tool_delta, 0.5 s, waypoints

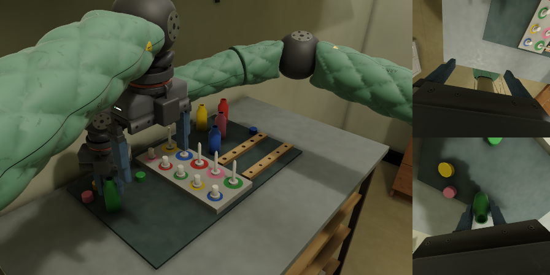R -227 539 648, 0 100 0, 100 0 4, 36. L -78 309 452, 0 100 0, 67 0 74, 110. Base. Camera 610, 1 51 86, 100 -1 0

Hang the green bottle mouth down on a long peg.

R498525448508485506497 L506522504471490491448 B500500500
